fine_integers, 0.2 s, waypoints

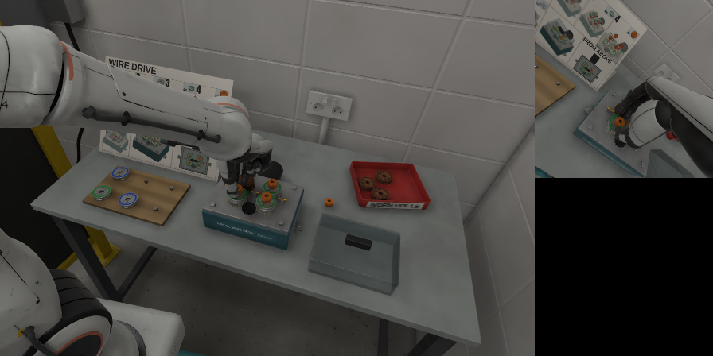R 490 -142 132, -1 0 -100, 100 -2 -1, 29, tips 21 41 177, 33 91 178, 9 92 178, -14 57 94, -30 55 85. Base. Camera -69 -294 699, 72 10 -68, 18 -98 4
48986,-14211,13165,-22471,-21939,126,2869,2089,4143,17653,3348,9132,17788,860,9153,17836,-1420,5708,9362,-2995,5533,8451,0,0,0

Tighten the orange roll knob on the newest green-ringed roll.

49043,-14221,13189,-20127,-24049,12,2885,2041,4163,17657,3348,9136,17786,860,9158,17832,-1428,5709,9340,-2951,5525,8451,-3,-11,4
